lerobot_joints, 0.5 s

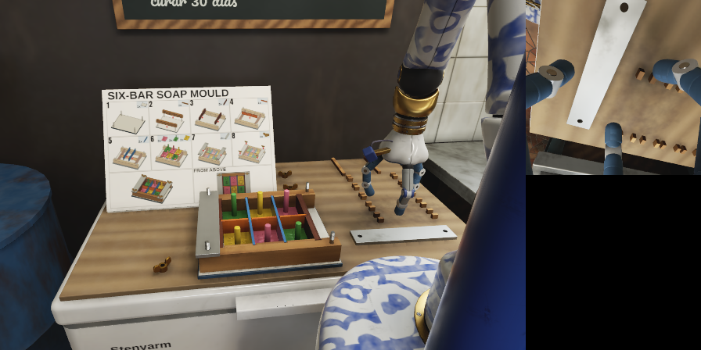R joints -11 18 -22 129 12 35 -11, 403 -50 961, 1 1 -100, 99 -17 1, 76, tips 0 -46 147, 40 23 147, -40 23 146. Torso joints 585. Base. Camera -184 301 1336, 88 -11 -46, -12 -99 1
{"j1.pos": -10.9, "j2.pos": 17.7, "j3.pos": -21.8, "j4.pos": 128.7, "j5.pos": 12.3, "j6.pos": 35.1, "j7.pos": -10.5, "grip.pos": 54, "thumb_x.pos": 0.0, "thumb_y.pos": -45.7, "thumb_z.pos": 146.9, "index_x.pos": 40.0, "index_y.pos": 23.1, "index_z.pos": 146.7, "middle_x.pos": -40.1, "middle_y.pos": 23.2, "middle_z.pos": 146.5, "t1.pos": 585.4, "forward.pos": 0.0, "left.pos": 0.0, "turn_left.pos": 0.0}

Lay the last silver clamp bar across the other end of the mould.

{"j1.pos": -0.9, "j2.pos": 25.3, "j3.pos": -17.3, "j4.pos": 128.7, "j5.pos": 16.1, "j6.pos": 27.5, "j7.pos": -27.6, "grip.pos": 54, "thumb_x.pos": 0.0, "thumb_y.pos": -45.7, "thumb_z.pos": 146.5, "index_x.pos": 39.9, "index_y.pos": 23.0, "index_z.pos": 146.7, "middle_x.pos": -40.5, "middle_y.pos": 23.0, "middle_z.pos": 147.1, "t1.pos": 585.4, "forward.pos": -0.1, "left.pos": 0.1, "turn_left.pos": 0.0}
